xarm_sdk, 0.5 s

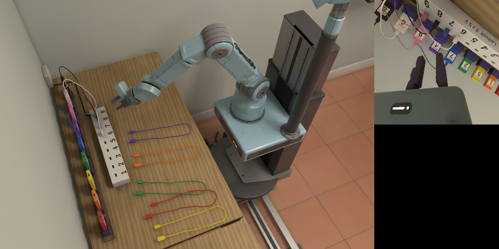R 631 -106 158, 68 -31 -66, -29 71 -64, 24. Base. Camera 727 872 1303, -23 -55 -80, -93 38 0
arm.set_servo_cartesian([631.4, -105.7, 158.1, -136.2, 23.3, -137.0])
arm.set_gripper_position(280)
base.move(0.0, 0.0, 0.0)

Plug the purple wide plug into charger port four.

arm.set_servo_cartesian([609.1, -34.4, 107.9, -168.4, 31.1, -179.8])
base.move(0.0, 0.1, 0.0)
